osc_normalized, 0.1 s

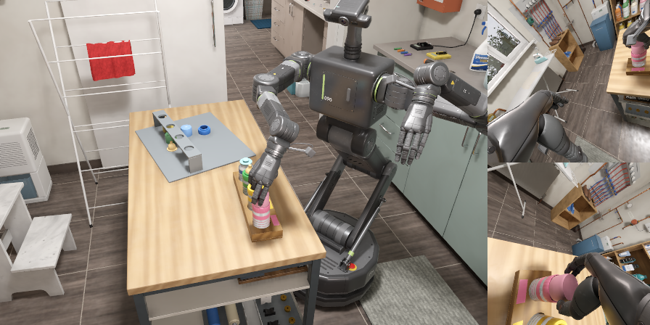R 640 95 150, 7 -24 -97, 94 35 -2, 50, tips 14 13 124, 24 77 125, 5 77 125, -10 43 56, -22 42 51. L 351 397 316, 0 0 -100, -97 -25 0, 96, tips 15 12 123, 21 -106 124, 4 -106 125, -13 -107 122, -28 -104 102. Base. Camera 1399 759 950, -60 -58 -55, -69 72 -2

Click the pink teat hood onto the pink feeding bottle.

[0.001, -0.006, 0.081, -0.002, 0.003, -0.015, -0.25, 0.006, -0.043, -0.006, 0.001, 0.036, 0.000, 0.001, 0.036, 0.000, 0.001, -0.015, 0.026, -0.004, -0.003, 0.015, 0.000, 0.000, 0.000, 0.000, 0.000, 0.000, -1.00, 0.000, 0.000, 0.000, 0.000, 0.000, 0.000, 0.000, 0.000, 0.000, 0.000, 0.000, 0.000, 0.000, 0.000, 0.000, 0.000, 0.000, 0.000]
